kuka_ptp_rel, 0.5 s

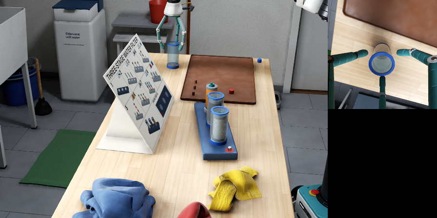R joints 114 60 -116 52 -77 88 110, 619 -553 925, 0 0 -100, 49 87 0, 76, tips 0 -44 199, 38 22 200, -38 22 200. Torso joints 281. Base. Camera 1021 1439 1642, -16 -88 -46, -98 18 0

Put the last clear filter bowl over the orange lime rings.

GRIP(64.9)
SET_thumb({thumb_x 0.0, thumb_y 5.2, thumb_z -0.6})
SET_index({index_x -4.2, index_y -2.4, index_z -0.1})
SET_middle({middle_x 4.0, middle_y -2.9, middle_z -0.1})
